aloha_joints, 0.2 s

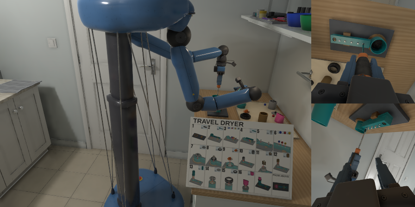R joints 39 10 94 72 -103 68, 512 -297 1021, 47 81 -34, -81 25 -52, 56. L joints -33 56 43 0 -99 159, 620 -131 1022, 0 0 -100, 80 60 0, 32. Torso joints 738. Base. Camera -721 -939 1547, 61 67 -42, 74 -67 0
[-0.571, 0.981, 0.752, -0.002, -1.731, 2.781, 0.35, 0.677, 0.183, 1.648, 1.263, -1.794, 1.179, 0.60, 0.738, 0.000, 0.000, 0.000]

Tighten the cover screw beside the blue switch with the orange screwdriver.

[-0.568, 0.980, 0.741, -0.001, -1.719, 2.474, 0.00, 0.676, 0.185, 1.644, 1.263, -1.793, 1.178, 0.60, 0.738, 0.000, 0.000, 0.000]
